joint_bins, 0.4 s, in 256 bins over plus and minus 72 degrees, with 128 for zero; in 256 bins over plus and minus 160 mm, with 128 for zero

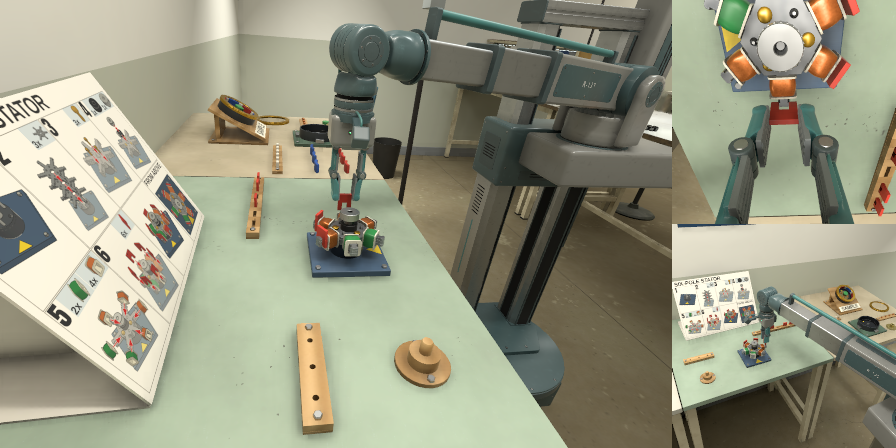R joints 71 94 130 130 0 -94 110, 288 -678 952, 0 0 -100, -1 -100 0, 23. Torso joints 636. Camera 885 -799 1204, -87 16 -47, 14 99 7

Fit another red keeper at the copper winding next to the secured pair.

128 127 129 129 128 128 128 0 128
